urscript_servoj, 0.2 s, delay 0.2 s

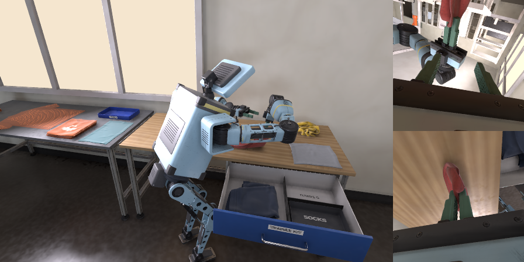R joints 116 29 -77 94 100 -93 109, 506 -84 372, -9 22 -97, -69 -72 -9, 6. L joints 99 53 -83 123 125 0 131, 492 28 430, 36 -93 0, 93 36 0, 65. Torso joints 394. Base. Camera -472 -1144 1031, 36 82 -44, 91 -42 -3
servoj([2.0330, 0.5061, -1.3420, 1.6437, 1.7439, -1.6293, 1.9103]) # right
rq_move(241) # right
servoj([1.7329, 0.9204, -1.4449, 2.1401, 2.1896, 0.0065, 2.2927]) # left
rq_move(105) # left
set_torso([0.394])
set_base([0.000, 0.000, 0.0000])

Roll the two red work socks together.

servoj([2.1185, 0.4463, -1.3025, 1.5093, 1.8260, -1.6924, 2.1127]) # right
rq_move(239) # right
set_base([0.000, 0.000, 0.0004])
